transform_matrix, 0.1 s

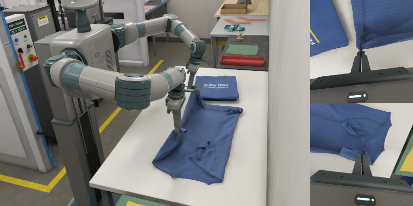R 500 -82 972, 0 0 -100, 2 -100 0, 4. L 437 392 941, -20 -1 -98, 2 -100 0, 4. Base. Camera 803 -1069 1687, -33 81 -49, 94 34 -7
right matrix: 1.000 0.021 0.000 0.500 0.021 -1.000 0.000 -0.082 0.000 0.000 -1.000 0.972; gripper: 0.004
left matrix: 0.979 0.016 -0.203 0.437 0.015 -1.000 -0.006 0.392 -0.203 0.002 -0.979 0.941; gripper: 0.004
base: 0.000 0.000 0.000

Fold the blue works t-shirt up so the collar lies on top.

right matrix: 0.999 0.020 -0.026 0.519 0.020 -1.000 -0.001 -0.081 -0.026 0.000 -1.000 0.974; gripper: 0.005
left matrix: 0.964 0.016 -0.266 0.465 0.016 -1.000 -0.001 0.395 -0.266 -0.003 -0.964 0.942; gripper: 0.006
